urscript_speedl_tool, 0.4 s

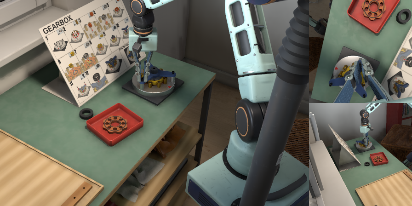R -14 814 1148, 0 100 0, -100 0 -5, 9. Base. Camera 903, 2 63 77, 100 -4 0

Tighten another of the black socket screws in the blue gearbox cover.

speedl(in_tool([0.000, 0.001, -0.002, -0.01, 0.00, 0.90]), a=5)
rq_move(255)
set_base([0.000, 0.000, 0.000])
